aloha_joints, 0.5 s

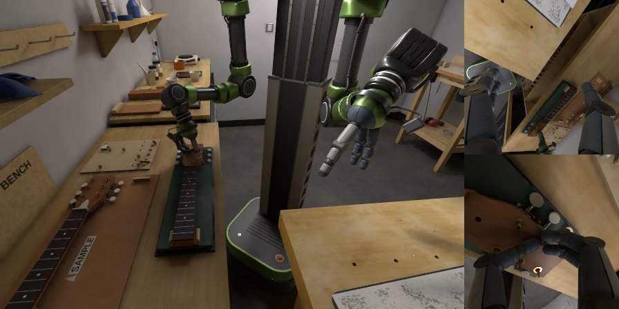R joints 12 -15 117 30 -106 86, 360 -253 48, 0 -19 -98, -2 -98 19, 2, tips 0 -11 129, 12 8 131, -12 8 130. L joints 32 -3 141 40 -92 149, 441 323 273, 27 -9 -96, 91 -31 29, 126, tips 0 75 145, 12 -74 147, -12 -74 147. Torso joints 756. Base. Camera 880 360 557, -67 -49 -56, -58 81 -2
[0.554, -0.059, 2.456, 0.703, -1.611, 2.593, 1.00, 0.000, 0.075, 0.145, 0.012, -0.074, 0.147, -0.012, -0.074, 0.147, 0.210, -0.257, 2.043, 0.517, -1.849, 1.509, 0.02, 0.000, -0.011, 0.129, 0.012, 0.008, 0.131, -0.012, 0.008, 0.130, 0.756, 0.000, 0.000, 0.000]

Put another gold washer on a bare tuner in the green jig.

[0.554, -0.059, 2.455, 0.703, -1.611, 2.593, 1.00, 0.000, 0.075, 0.145, 0.012, -0.074, 0.147, -0.012, -0.074, 0.147, 0.210, -0.257, 2.042, 0.517, -1.849, 1.509, 0.10, 0.000, -0.015, 0.129, 0.012, 0.014, 0.131, -0.012, 0.014, 0.131, 0.756, 0.000, 0.000, 0.000]
